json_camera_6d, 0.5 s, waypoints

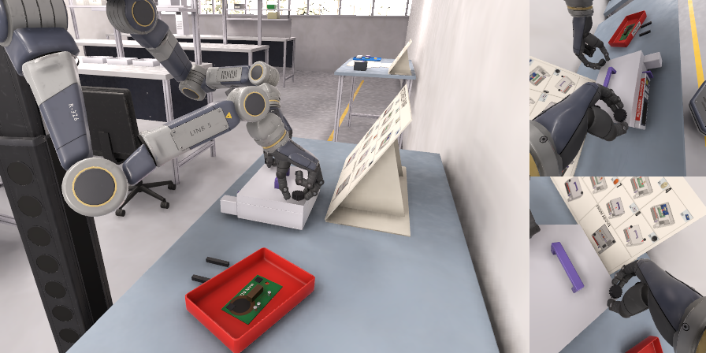R 73 38 788, -1 91 41, 98 -7 18, 29, tips 16 25 124, 24 69 125, 7 69 125, -10 40 60, -22 39 54. L 14 -48 974, -1 91 42, -29 -40 87, 28, tips 16 -25 124, 24 -68 126, 6 -68 125, -10 -40 60, -22 -40 53. Base. Camera 447, 1 -91 -42
{"right": {"position": [0.073, 0.038, 0.788], "rotation": [-0.194, -0.404, 0.894, 0.981, -0.067, 0.183], "gripper": 0.029, "thumb": [0.016, 0.025, 0.124], "index": [0.024, 0.069, 0.125], "middle": [0.007, 0.069, 0.125], "ring": [-0.010, 0.040, 0.060], "little": [-0.022, 0.039, 0.054]}, "left": {"position": [0.014, -0.048, 0.974], "rotation": [-0.956, 0.111, -0.271, -0.293, -0.404, 0.867], "gripper": 0.028, "thumb": [0.016, -0.025, 0.124], "index": [0.024, -0.068, 0.126], "middle": [0.006, -0.068, 0.125], "ring": [-0.010, -0.040, 0.060], "little": [-0.022, -0.040, 0.053]}, "base": [0.000, 0.000, 0.000]}

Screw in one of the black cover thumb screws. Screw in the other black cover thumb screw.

{"right": {"position": [0.073, 0.038, 0.787], "rotation": [-0.967, -0.116, 0.227, 0.255, -0.393, 0.883], "gripper": 0.029, "thumb": [0.015, 0.025, 0.124], "index": [0.024, 0.069, 0.125], "middle": [0.007, 0.069, 0.125], "ring": [-0.010, 0.040, 0.064], "little": [-0.022, 0.040, 0.059]}, "left": {"position": [0.015, -0.048, 0.972], "rotation": [-0.159, 0.409, -0.898, -0.987, -0.078, 0.139], "gripper": 0.030, "thumb": [0.015, -0.025, 0.124], "index": [0.024, -0.069, 0.125], "middle": [0.006, -0.069, 0.125], "ring": [-0.010, -0.040, 0.064], "little": [-0.021, -0.039, 0.059]}, "base": [0.000, 0.000, 0.000]}
